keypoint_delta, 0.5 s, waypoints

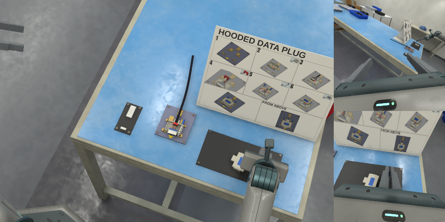R 319 1298 526, 23 76 61, 94 0 -35, 6. L -476 1165 875, 92 38 8, 25 -43 -87, 128. Base. Camera 2102, 0 89 46, 100 -1 0

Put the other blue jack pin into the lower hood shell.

R318487592505500498494500502 L500500500 B500500500
